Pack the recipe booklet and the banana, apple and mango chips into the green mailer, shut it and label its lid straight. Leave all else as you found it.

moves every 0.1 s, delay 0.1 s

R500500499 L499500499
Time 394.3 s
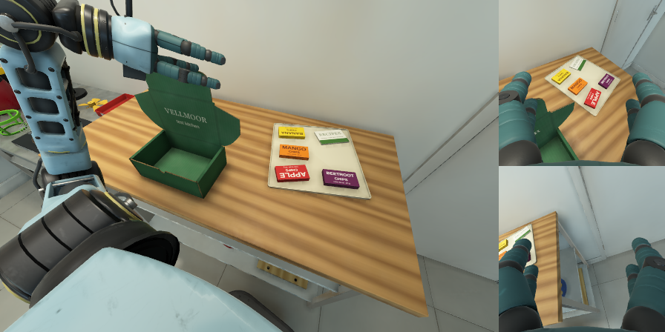C548 R630558249533544583581532450112t519434631i519566631m481566631r481434631e591600172 L478531342583539539547488413112t519566631i519434631m481434631r481566631e406580308 E534548

R500498499 L500498499
R500494499e500494500 L500494499e500494500
R499488499e500488500 L500488499e500488500
R499481499e499482500 L499481499e500482500
R499475499e501476500 L499475499e500476500
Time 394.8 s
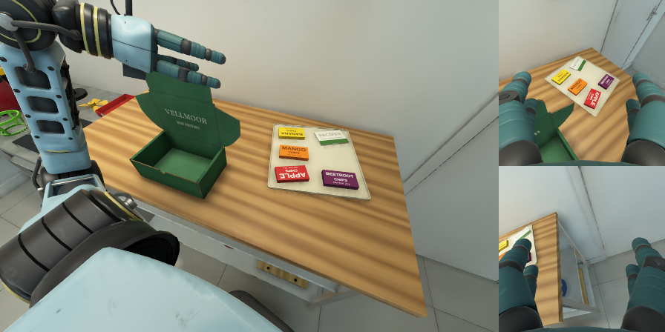C548 R630557249533544583581532450112t519434631i519566631m481566631r481434631e592600172 L478531342583539539547487413112t519566631i519434631m481434631r481566631e406580309 E534548

R499469499e504471500 L499469499e499470501
R500467499e505469500 L500467499e498467502
R500470499e503471500 L500469499e499470501
R500472499e501473500 L500472499e500473500
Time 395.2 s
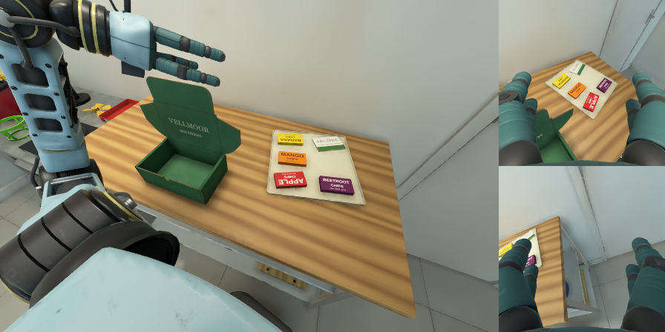C548 R630556249533544583581532450112t519434631i519566631m481566631r481434631e593599172 L478530342583539539547488413112t519566631i519434631m481434631r481566631e405579309 E534548

R499473499e499474500 L499473499e500474500
R499473499e499474500 L499473499e500474500
R499474499e499474500 L499474499e500475499
R499474499e499474500 L499474499e500475500
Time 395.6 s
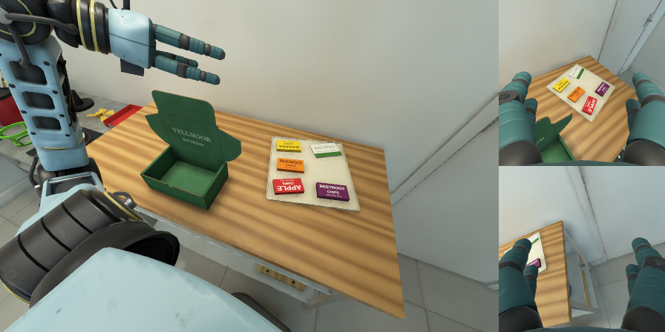C548 R630556249533544583581532450112t519434631i519566631m481566631r481434631e593599172 L478530342583539539547487413112t519566631i519434631m481434631r481566631e405578309 E534548

R499473499e500474500 L500473499e500474500
R500474499e499474500 L500474499e500475500
R500474499e499474500 L500474499e500475500
R500473499e500473500 L499473498e500474500
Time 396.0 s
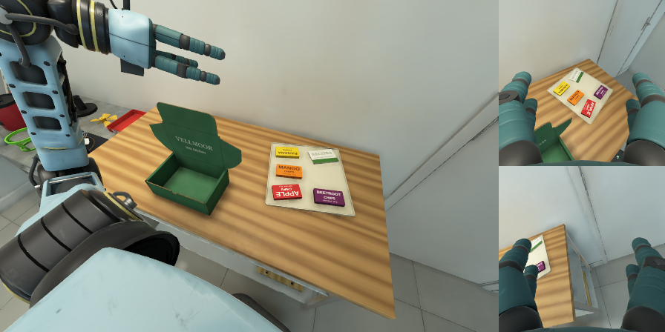C548 R630556249533544583581532450112t519434631i519566631m481566631r481434631e593598172 L478530342583539539547487413112t519566631i519434631m481434631r481566631e405577309 E534548

R499473499e500474500 L499473498e500474500
R499473499e500474500 L499473499e500473500
R499474499e499475500 L499474499e500474500
R500473499e500474500 L500473499e500474500
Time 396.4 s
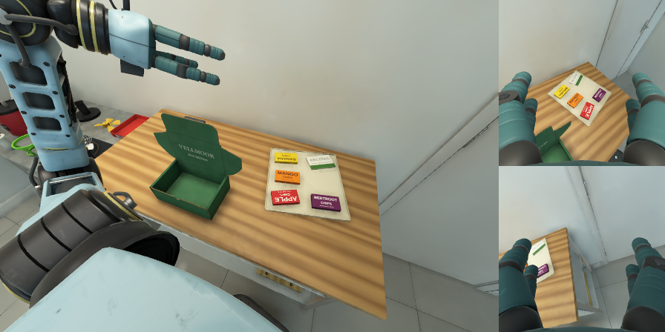C548 R630556249533544583581532450112t519434631i519566631m481566631r481434631e593599172 L478530342583539539547487413112t519566631i519434631m481434631r481566631e405579309 E534548

R500474499e499474500 L500473499e500474500
R500476499e497476500 L500476499e501477499
R499481499e494480500 L499481499e502482497
R499488499e495487500 L499488499
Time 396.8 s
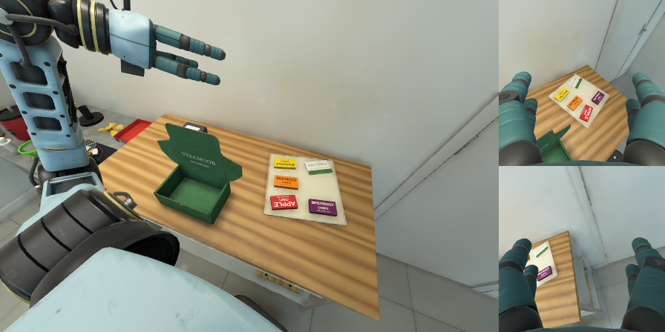C548 R630556249533544583581532450112t519434631i519566631m481566631r481434631e593599172 L478530342583539539547488413112t519566631i519434631m481434631r481566631e405579309 E534548

R499494499
hold
hold
hold
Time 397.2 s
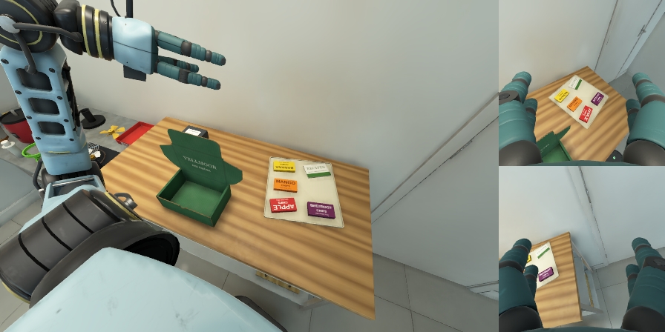C548 R630558249533544583581532450112t519434631i519566631m481566631r481434631e591600172 L478532342583539539547487413112t519566631i519434631m481434631r481566631e406581308 E534548

L501498498499500499500
L504497495497501497500
L509496492493502495500
L514493487487504491500
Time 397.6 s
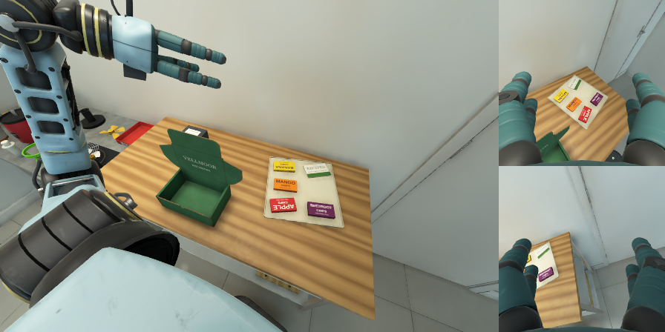C548 R630558249533544583581532450112t519434631i519566631m481566631r481434631e591600172 L479531342584539539547486413112t519566631i519434631m481434631r481566631e406580308 E534548

L520490482481505488500
L525487477475507485500
L528485472468509483500
L530481468460510482500
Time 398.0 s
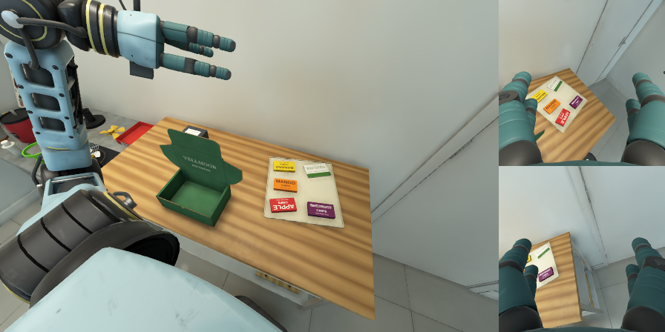C548 R630558249533544583581532450112t519434631i519566631m481566631r481434631e592600172 L484529337589535529541468415112t519566631i519434631m481434631r481566631e406579309 E534548

L530477464451511481500
L529473462442513482500
L527470462434514484500
L524466465426516487500
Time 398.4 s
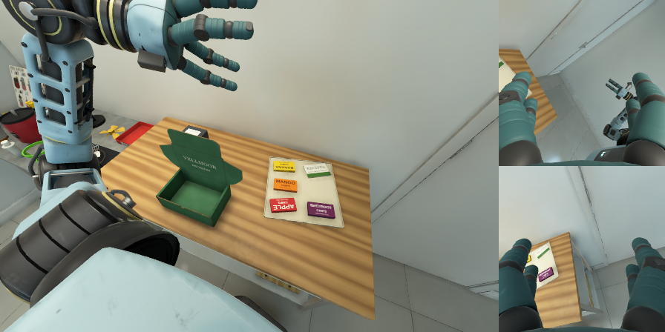C548 R630558249533544583581532450112t519434631i519566631m481566631r481434631e591600172 L496521325598521501518419444112t519566631i519434631m481434631r481566631e405575311 E534548

L521462470418517491500e500487506
L518459479410519495500e501487506
L516458491404521498500e500487505
L515459505398523501500e499487504
